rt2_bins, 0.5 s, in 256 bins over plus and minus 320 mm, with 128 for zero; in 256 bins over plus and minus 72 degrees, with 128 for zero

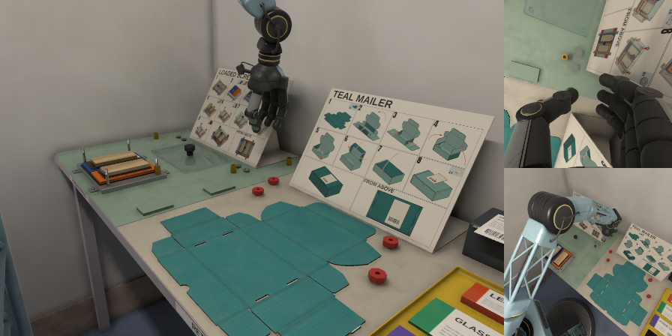R 411 -717 161, 20 1 -98, 58 -81 11, 31, tips 0 -29 176, 30 27 178, 0 26 179, -30 27 178. Base. Camera -603 -370 435, 89 -28 -37, -29 -96 1

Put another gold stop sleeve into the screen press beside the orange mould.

0 126 98 121 127 124 141 202 128 128 128 128 128 128 128 128 128 128 128 128 128 128 128
